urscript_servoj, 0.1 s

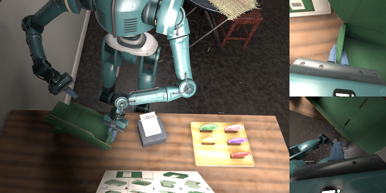R joints 24 52 -43 114 76 -72 -5, 371 -158 73, 1 51 -86, 74 -58 -34, 0. L joints 35 29 -66 100 11 -69 60, 508 93 27, 62 -7 -78, -11 -99 0, 9. Torso joints 428. Base. Camera 755 301 939, -50 -12 -86, -30 95 5
servoj([0.4205, 0.9031, -0.7434, 1.9923, 1.3212, -1.2591, -0.0943]) # right
rq_move(255) # right
servoj([0.6187, 0.5003, -1.1434, 1.7478, 0.1864, -1.2061, 1.0553]) # left
rq_move(234) # left
set_torso([0.428])
set_base([0.000, 0.000, 0.0000])

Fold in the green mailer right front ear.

servoj([0.3548, 0.8815, -0.7447, 1.9111, 1.3137, -1.1925, -0.0261]) # right
servoj([0.6046, 0.5049, -1.1517, 1.7395, 0.1475, -1.1779, 1.0685]) # left
rq_move(243) # left
set_base([0.000, 0.000, -0.0002])
